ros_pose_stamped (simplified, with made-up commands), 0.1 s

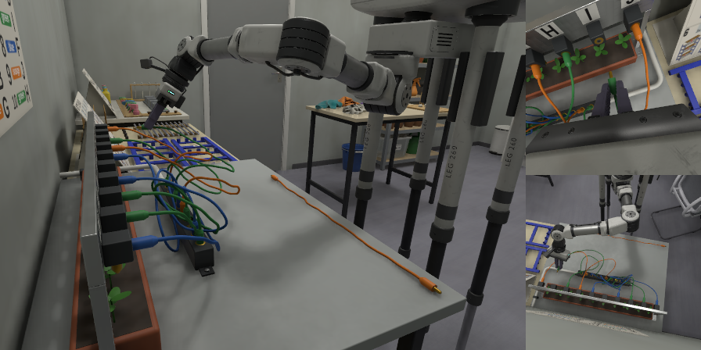R 822 -265 188, 55 -8 -83, -13 -99 0, 13. Base. Camera 950 688 370, -42 -84 -33, -90 44 3
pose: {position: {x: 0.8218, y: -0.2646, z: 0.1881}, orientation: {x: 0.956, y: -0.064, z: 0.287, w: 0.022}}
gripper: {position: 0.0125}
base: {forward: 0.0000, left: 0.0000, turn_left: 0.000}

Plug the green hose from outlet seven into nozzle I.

pose: {position: {x: 0.8631, y: -0.2659, z: 0.1791}, orientation: {x: 0.957, y: -0.007, z: 0.291, w: 0.005}}
gripper: {position: 0.0002}
base: {forward: 0.0001, left: 0.0000, turn_left: 0.000}
